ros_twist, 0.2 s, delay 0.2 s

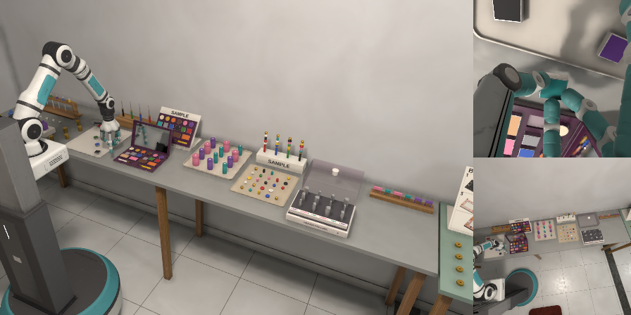R 555 -11 58, 0 1 -100, 80 -60 0, 19, tips 0 -17 146, 91 -30 144, 11 14 146, -11 14 146, -93 -30 143. Base. Camera -910 -1374 1219, 78 31 -55, 40 -92 4

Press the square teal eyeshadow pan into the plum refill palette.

twist: {linear: {x: 0.004, y: -0.148, z: -0.023}, angular: {x: 0.00, y: 0.00, z: -0.18}}
gripper: {position: 0.005}
thumb: {thumb_x: 0.000, thumb_y: 0.000, thumb_z: 0.000}
index: {index_x: 0.000, index_y: 0.000, index_z: 0.000}
middle: {middle_x: 0.000, middle_y: 0.000, middle_z: 0.000}
ring: {ring_x: 0.000, ring_y: -0.005, ring_z: 0.000}
little: {little_x: 0.000, little_y: 0.000, little_z: 0.000}
cmd_vel: {linear: {x: 0.000, y: 0.000}, angular: {z: 0.00}}
